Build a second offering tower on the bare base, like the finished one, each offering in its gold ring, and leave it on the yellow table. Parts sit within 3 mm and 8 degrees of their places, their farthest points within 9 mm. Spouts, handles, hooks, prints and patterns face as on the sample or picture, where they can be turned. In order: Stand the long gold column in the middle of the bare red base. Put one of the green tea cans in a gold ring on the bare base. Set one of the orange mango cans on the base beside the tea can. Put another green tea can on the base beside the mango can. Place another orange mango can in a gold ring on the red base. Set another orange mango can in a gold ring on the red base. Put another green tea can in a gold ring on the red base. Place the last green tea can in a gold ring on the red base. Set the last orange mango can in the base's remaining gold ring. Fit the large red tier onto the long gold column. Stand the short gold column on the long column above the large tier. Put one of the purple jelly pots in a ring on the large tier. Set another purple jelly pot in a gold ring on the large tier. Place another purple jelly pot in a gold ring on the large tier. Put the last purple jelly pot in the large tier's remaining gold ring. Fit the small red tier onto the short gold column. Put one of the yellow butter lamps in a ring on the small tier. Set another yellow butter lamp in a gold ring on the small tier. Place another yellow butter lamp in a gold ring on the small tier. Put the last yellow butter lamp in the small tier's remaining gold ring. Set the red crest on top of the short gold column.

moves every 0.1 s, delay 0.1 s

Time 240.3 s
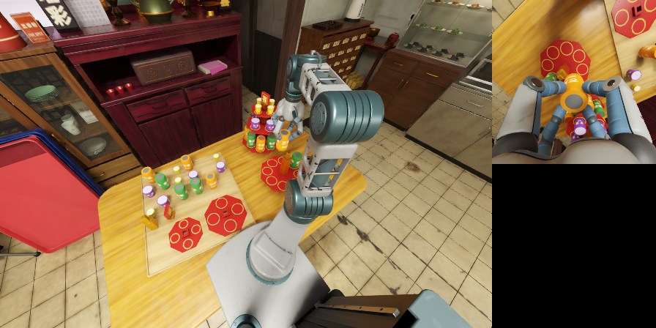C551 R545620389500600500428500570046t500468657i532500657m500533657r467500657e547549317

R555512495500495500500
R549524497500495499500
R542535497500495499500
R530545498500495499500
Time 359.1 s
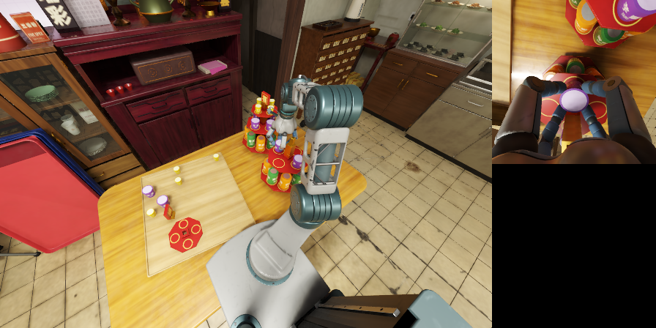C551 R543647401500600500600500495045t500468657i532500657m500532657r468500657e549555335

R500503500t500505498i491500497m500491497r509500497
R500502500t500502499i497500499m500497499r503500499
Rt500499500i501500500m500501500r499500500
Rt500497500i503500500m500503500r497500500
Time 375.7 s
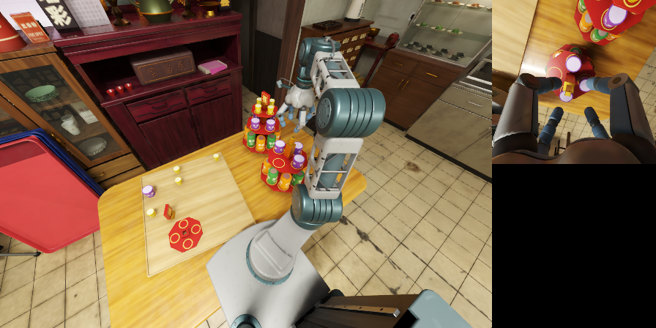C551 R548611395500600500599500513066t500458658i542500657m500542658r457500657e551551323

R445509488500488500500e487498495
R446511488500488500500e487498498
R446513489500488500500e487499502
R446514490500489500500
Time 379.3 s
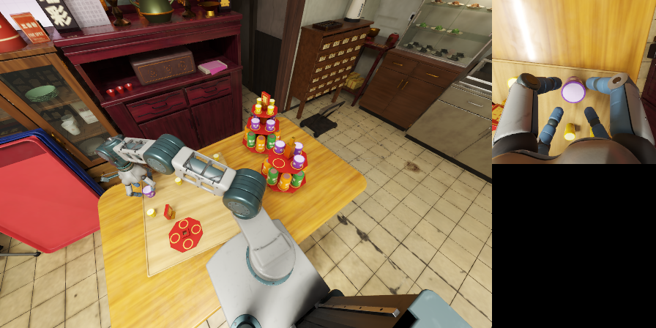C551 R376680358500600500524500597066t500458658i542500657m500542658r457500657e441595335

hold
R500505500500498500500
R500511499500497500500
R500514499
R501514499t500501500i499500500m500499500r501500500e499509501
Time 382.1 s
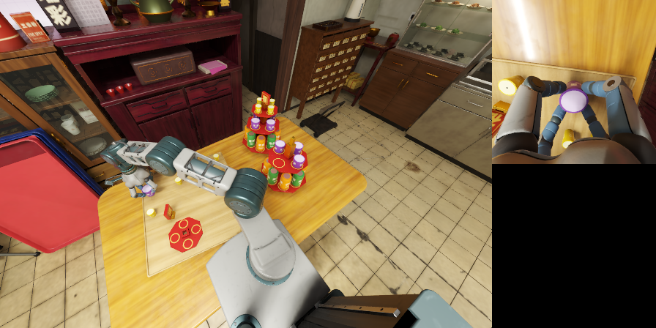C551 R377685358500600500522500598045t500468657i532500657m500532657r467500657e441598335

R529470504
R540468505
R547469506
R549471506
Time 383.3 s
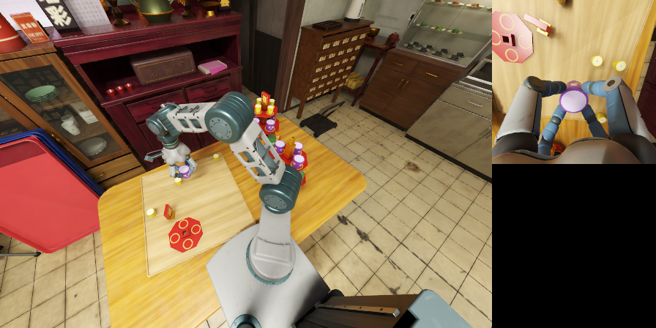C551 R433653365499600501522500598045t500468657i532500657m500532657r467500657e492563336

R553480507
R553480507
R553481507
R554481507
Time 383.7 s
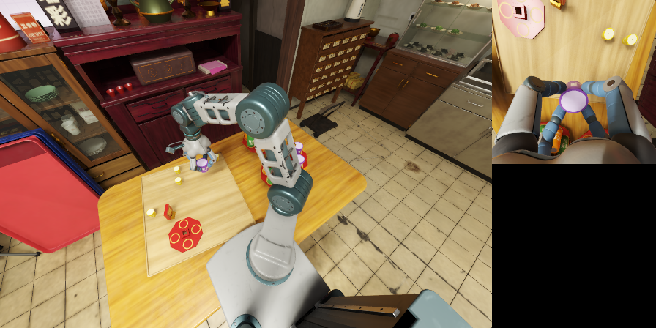C551 R455644368499600501522500598045t500468657i532500657m500532657r467500657e510556332

R553481507
R553481507
R553482507
R553481507
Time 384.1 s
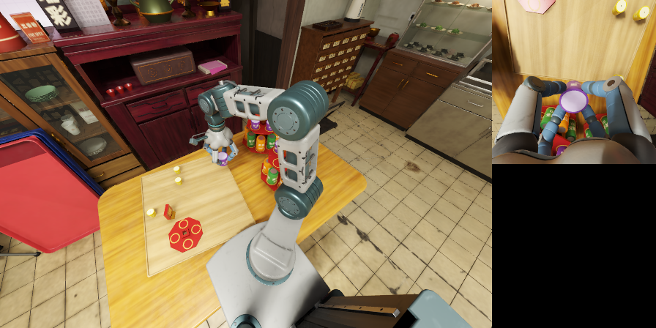C551 R477637371499600500522500598045t500468657i532500657m500532657r467500657e528551326

R553481507
R552481507
R553482507
R553482507500501499500
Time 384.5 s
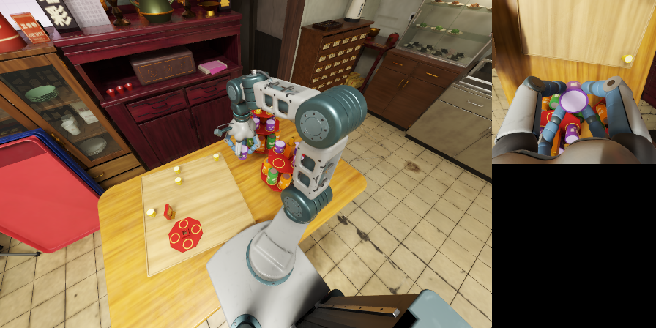C551 R500629374499600500522500598045t500468657i532500657m500532657r467500657e541550318

R553481507
R552481507
R552485507e516501491
R551489507
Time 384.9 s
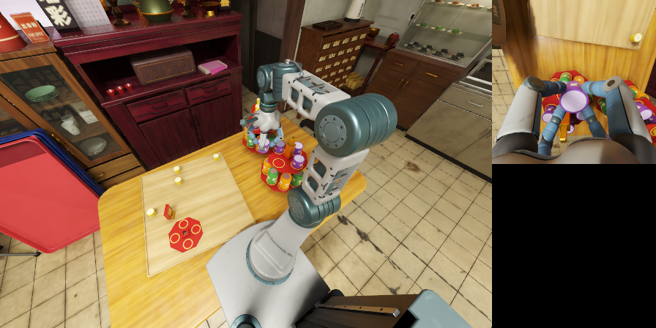C551 R522621377499600500522500597045t500468657i532500657m500532657r467500657e549549311

R545501505
R534514505
R520531504
R510542502
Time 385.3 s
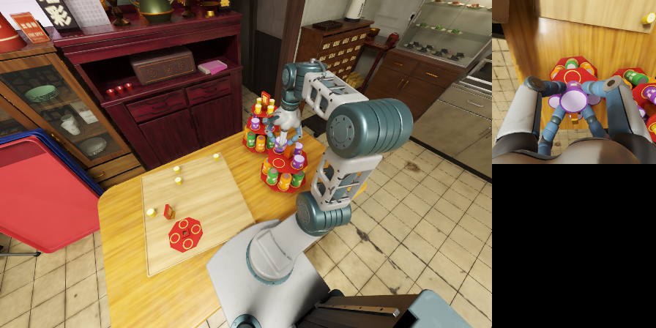C551 R539624380500600500523500597045t500468657i532500657m500532657r467500657e554549309

R504545500
R501540499
R499529499
R499518500
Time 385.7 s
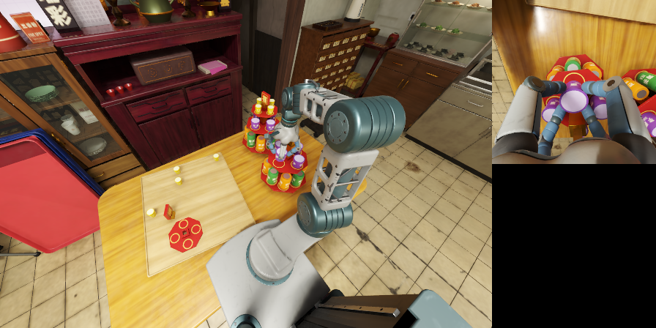C551 R541641380500600500523500597045t500468657i532500657m500532657r467500657e554550313

R499508500500500500500
hold
hold
R500503500
R500507500500499500500
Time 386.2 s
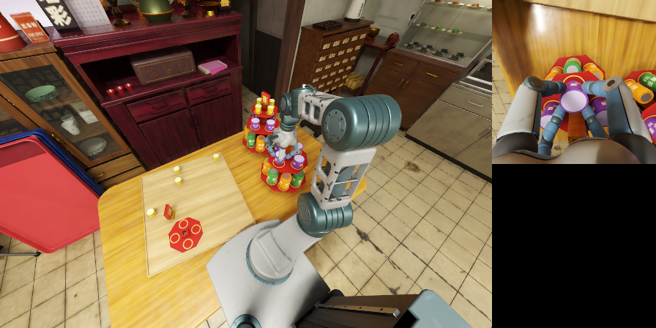C551 R541645380500600500523500597045t500468657i532500657m500532657r467500657e553551315

R500508500
R500506501
R500505500
R500503500t500506498i491500497m500490497r510500497
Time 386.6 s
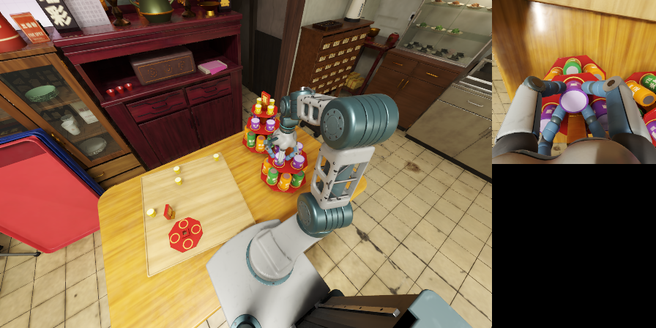C551 R541648380500600500522500598045t500468657i532500657m500532657r467500657e553551316

R500501500t500502499i497500499m500497499r503500499
Rt500499500i501500500m500501500r499500500
R500500500t500497500i503500500m500503500r497500500
Rt500495500i505500500m500505500r495500500
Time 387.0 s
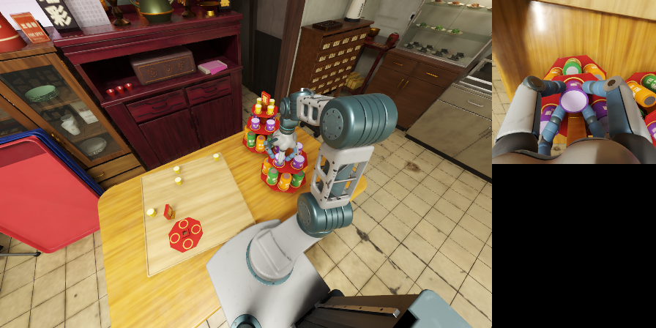C551 R541649380500600500522500598048t500467657i533500657m500534658r466500657e553551316

Rt500493500i507500500m500507500r493500500
Rt500495500i505500500m500505500r496500500
hold
hold
hold
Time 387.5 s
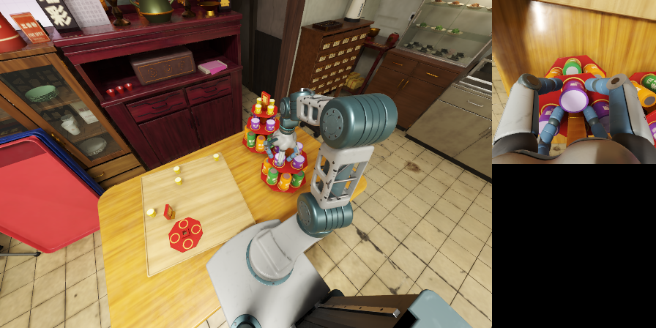C551 R541649380500600500522500598061t500460657i540500657m500540658r460500658e553551316

R500496500
R500490500
R500479500
R500469500t500505500i496500500m500494500r505500500
R500459500500499500500
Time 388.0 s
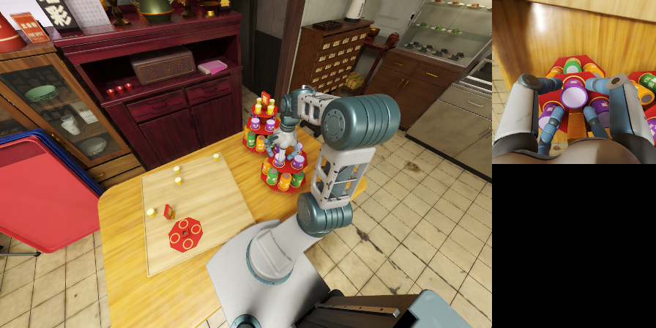C551 R541644380500600500522500598061t500460657i540500657m500540658r460500658e553551315

R499454499500498500500t500505500i496500500m500494500r505500500
R495461497500497500500t500504500i496500500m500496500r504500500
R490474493499496500500t500502500i498500500m500497499r503500499
R478489486499494500500t500505498i493500498m500492497r508500497
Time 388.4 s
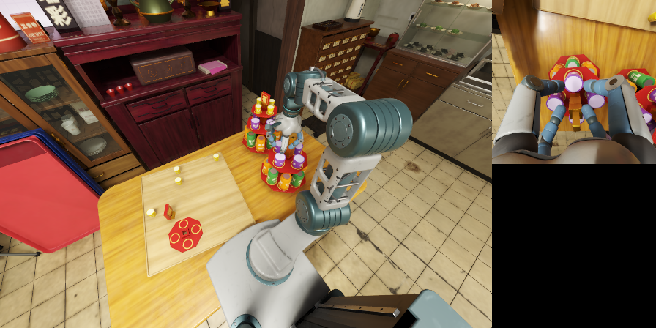C551 R540627379500600501519499598049t500466657i535500657m500534658r465500657e553549309

R466501478500493500500t500501500i498500500m500497500r502500500
R458510472500492500500t500503499i495500499m500494499r505500499
R455515470499492500500t500498501i502500501m500503501r497500501
R454518470499492500500t500499501i501500501m500504501
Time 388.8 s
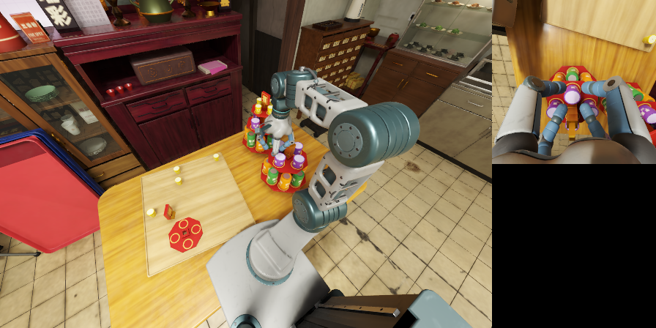C551 R527626371500600501510499600041t500469657i531500656m500529657r470500656e553549304

R454520470500492500500i502500501r497500501
R455521469500492501500
R455521470499492501500
R455521470499492501500
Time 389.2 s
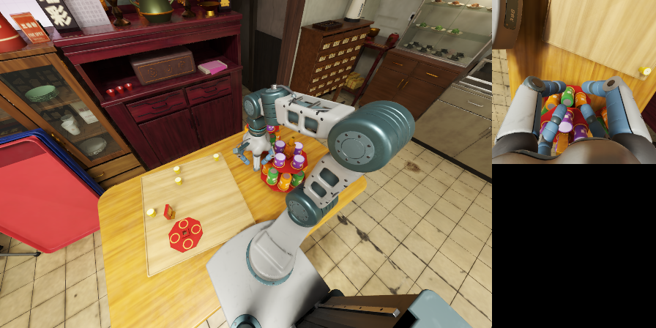C551 R508634358501600501498499600045t500468658i532500657m500532657r468500657e553549304

R454521470499492501500
R455521470500492501500
R455521470500492501500
R455521470499492501500
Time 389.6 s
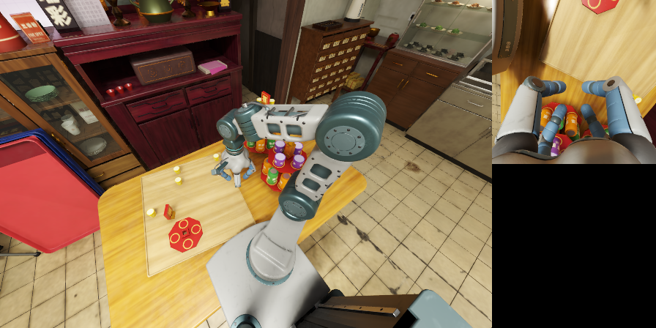C551 R490643345500600500486500599046t500468658i532500657m500532657r467500657e546549311

R455522470499492500500e461503512
R455523471500492500500
R456524470500493501500
R455524471499492502500
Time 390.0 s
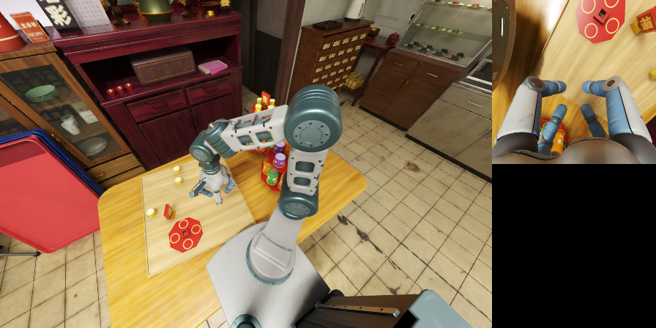C551 R468653331501600501474500597046t500468658i532500657m500532657r467500657e525551318

R456525472499492501500
R457526472500493501500
R457529473500494501500
R459531473500494501500
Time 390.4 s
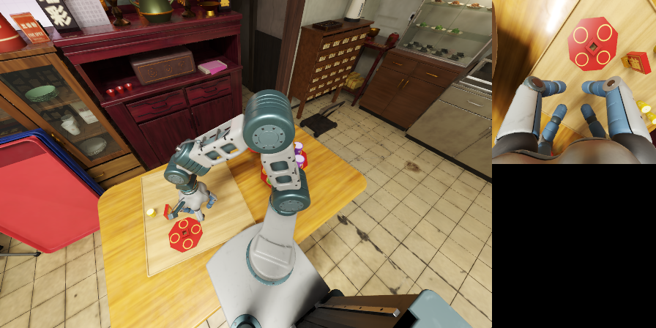C551 R453663320501600500465500594046t500468658i532500657m500532657r467500657e509554318

R462533475500495501500
R468534480
R476533486500498501500
R486525492
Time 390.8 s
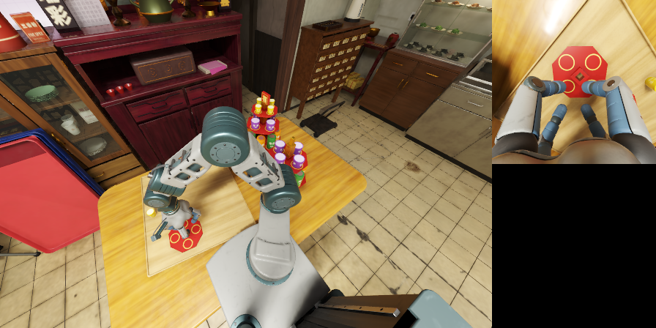C551 R437677309501600500459500591046t500468658i532500657m500532657r467500657e489561315

R494517497e490513497
R498508500e498508499
Re500503500
hold
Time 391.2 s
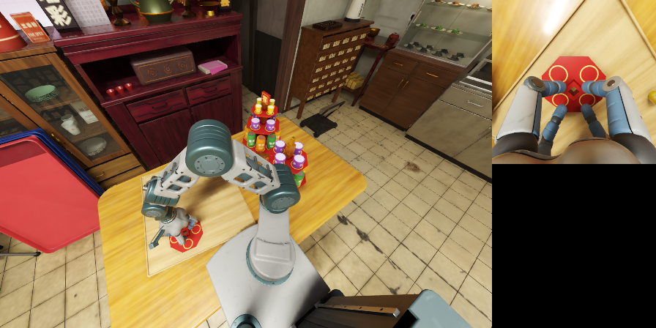C551 R433685307500600501458500591046t500468658i532500657m500532657r467500657e482567313

hold
hold
R501505500
R501511500
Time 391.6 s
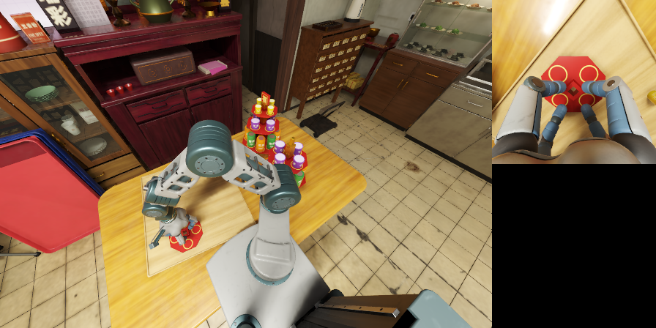C551 R433685307500600500458500591046t500468658i532500657m500532657r467500657e482567313

R501514500
R500514500t500501500i499500500m500499500
R500512500r501500500
R500509500
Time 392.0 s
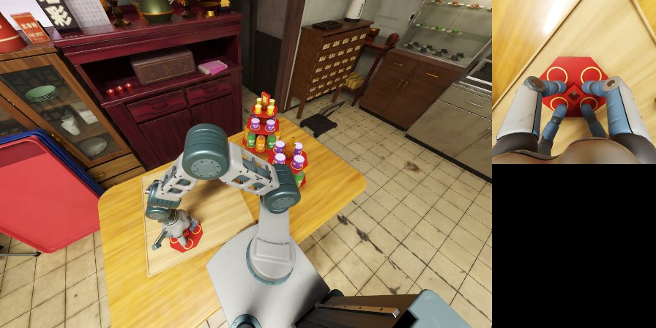C551 R434690307500600500458500591045t500468658i532500657m500532657r467500657e479569313

hold
R500501500
hold
Rt500505500i495500500m500495500r504500500
hold
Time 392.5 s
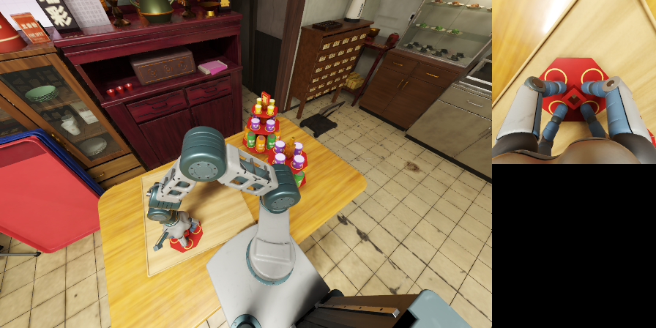C551 R433692307500600500458500591044t500468658i531500657m500531657r468500657e478571312

Rt500505500m500495500r504500500
Rt500505500i495500500m500495500r504500500
Rt500505500i495500500m500495500r504500500
Rt500501500m500499500r504500500
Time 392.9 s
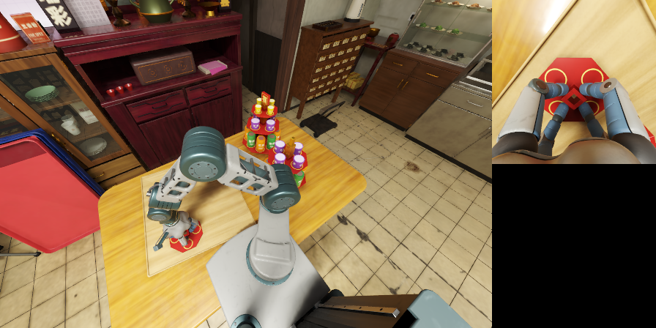C551 R433692307500600500458500591032t500475658i526500657m500526658r473500657e478571312

Ri501500500r504500500
Rt500510496i487500494m500485494r512500495
Rt500520490i473500485m500472485r525500486
Rt500520490i471500484m500470484r526500485
Rt500518491i474500486m500473485r524500487
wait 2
R500496500
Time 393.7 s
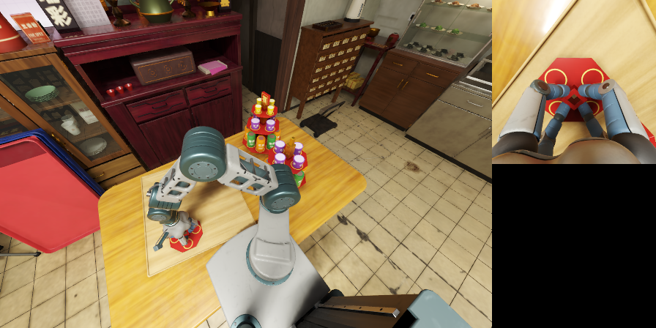C551 R433693307500600500458500591028t500477657i524500657m500524657r477500657e478571312

R502490501
R507482505
R512475509
R521468515t500519491i473500485m500472484r525500486
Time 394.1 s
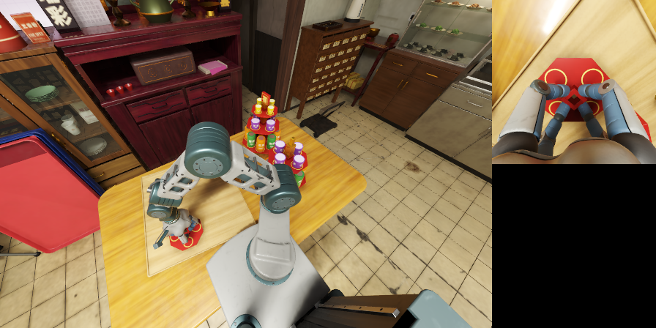C551 R435687308500600500458500591028t500477657i524500657m500524657r477500657e481568313

R529464519t500521489i469500482m501468481r528500483
R535464523500499500500t500523487i466500479m501465478r531500480
R537466525500498499500t500524487i465500478m501464477r533500479
R538468526500498499500m501464477
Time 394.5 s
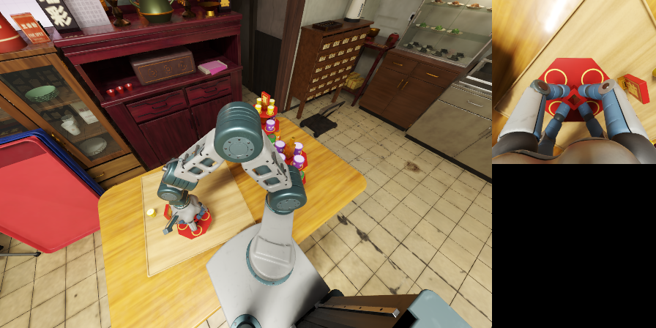C551 R447673317499600500457499590027t500477657i523500657m500524657r477500657e497559317

R539469526500498499500m501464477
R540470527500497499500
R540471527500497499500
R540472528500498499500
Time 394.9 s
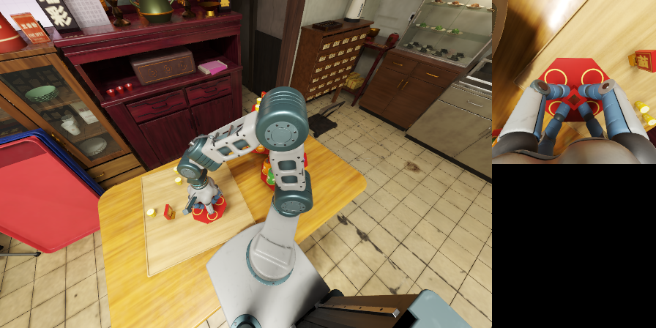C551 R464660328499600500453500588027t500477657i523500657m500524657r477500657e519552319

R540473528500498499500
R541473528500497499500
R541474528501497499500
R541474528501497499500
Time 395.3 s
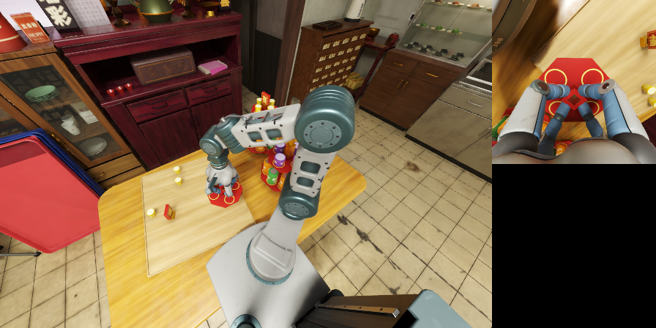C551 R481648340499600500450500587027t500477657i523500657m500524657r477500657e538549315

R541474529500497499500
R541474529
R541474529500498500500
R541475529501497500500
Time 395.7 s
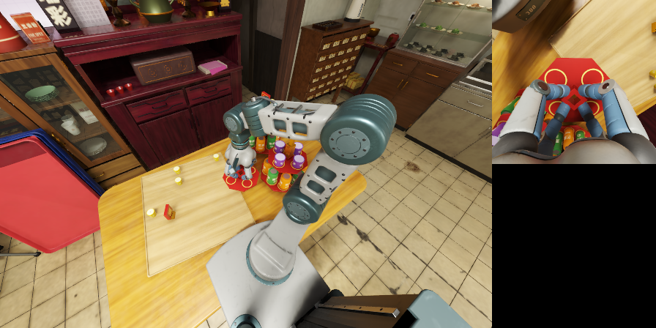C551 R498637351499600500447500585027t500477657i523500657m500524657r477500657e550549308

R542475529501497499500
R542475529500497499500m501464477
R541475530500497499500m501464477
R542476530501497499500m501464477
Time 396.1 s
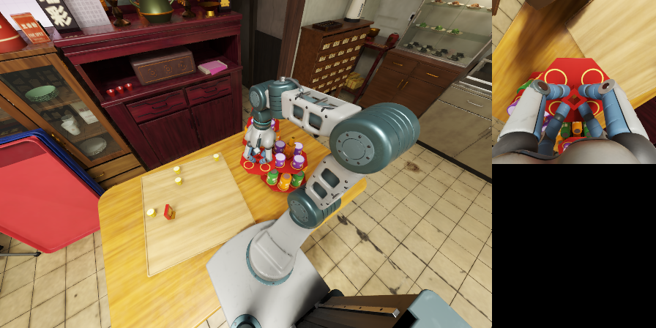C551 R516627363499600500443499582027t500477657i523500657m500524657r477500657e553549303

R542477530501498499500m501464477
R543479530500498499500m501464477e501501513
R543481531500498499500m501464477
R544484531501498500500m502464477
